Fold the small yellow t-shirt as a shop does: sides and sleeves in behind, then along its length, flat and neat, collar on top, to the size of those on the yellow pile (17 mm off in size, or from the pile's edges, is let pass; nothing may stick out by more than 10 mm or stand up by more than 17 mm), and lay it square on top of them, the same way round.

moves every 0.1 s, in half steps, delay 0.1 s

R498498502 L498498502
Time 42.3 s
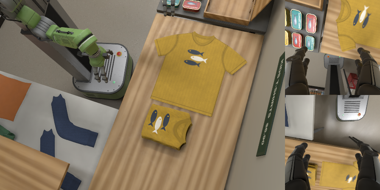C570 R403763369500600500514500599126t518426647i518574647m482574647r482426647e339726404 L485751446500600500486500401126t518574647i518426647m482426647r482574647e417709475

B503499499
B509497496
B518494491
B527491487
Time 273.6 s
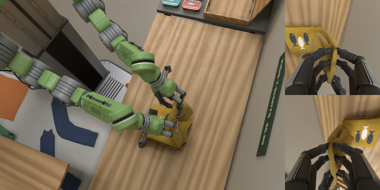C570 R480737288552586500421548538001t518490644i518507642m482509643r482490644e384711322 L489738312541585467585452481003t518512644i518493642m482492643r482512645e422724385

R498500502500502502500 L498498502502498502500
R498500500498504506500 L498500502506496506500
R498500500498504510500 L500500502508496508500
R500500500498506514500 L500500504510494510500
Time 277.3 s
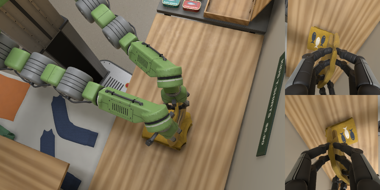C570 R479740287509600503424504564001t518491644i518508643m482509643r482491644e403684318 L487740313504600492600496503003t517512644i518493643m482491644r482512645e435699375

R476498511510504498500e488524492 L480498509490496504500
R476498511510502498500e486518494 L478498509490498504500
R478498511510500496500 L478496509490500504500
R478500511510500498500 L478500509492500504500
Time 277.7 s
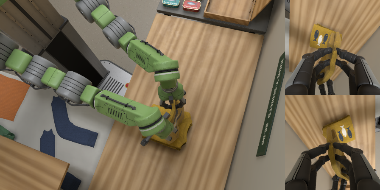C570 R475740289511599510425502566001t518491644i518508643m482509643r482491644e399690317 L483740314502599485600499504003t517512644i518493643m482491644r482512645e433705378

R482498509508500498500 L484498507494500502500
R488498506 L490498504496500502500
R492500504502500500500 L494498504
hold
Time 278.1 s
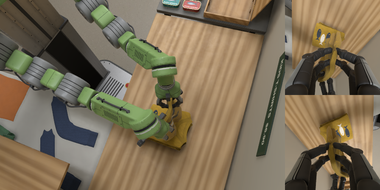C570 R473740290512598514425500566001t518491644i518508643m482509644r482491644e397692317 L481740315501598481600500504003t517512644i518493643m482491644r482512645e433707380

Le506514496
hold
hold
hold
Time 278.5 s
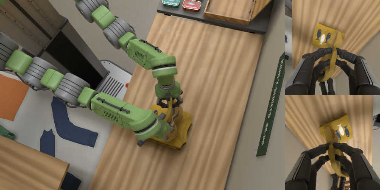C570 R473741290512598514425500566001t518491644i518508643m482509644r482491644e397692317 L481741315501598482600500504003t517512644i518493643m482491644r482512645e433708380

hold
R494496504
R494496506
hold
